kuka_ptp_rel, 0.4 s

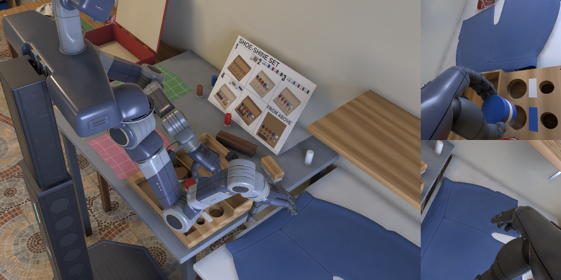R joints 66 37 1 105 33 -116 -35, 330 -522 223, 0 0 -100, 98 -17 0, 96, tips 15 -12 123, 21 106 124, 4 106 125, -13 107 122, -28 104 102. L joints -21 58 -79 85 30 -72 50, 307 -253 114, -1 0 -100, -59 81 1, 41, tips 15 -17 124, 23 -73 126, 6 -73 125, -10 -42 56, -22 -42 51. Torso joints 664. Base. Camera -339 -1125 1290, 44 59 -67, 82 -57 4

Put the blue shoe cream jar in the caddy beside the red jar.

R: PTP_REL {A1 0.04, A2 0.10, A3 0.02, A4 -0.14, A5 0.03, A6 -0.01, A7 -0.04}
L: PTP_REL {A1 -0.30, A2 -2.33, A3 -1.63, A4 -2.77, A5 -2.13, A6 3.57, A7 0.29}
L: GRIP(25.9)
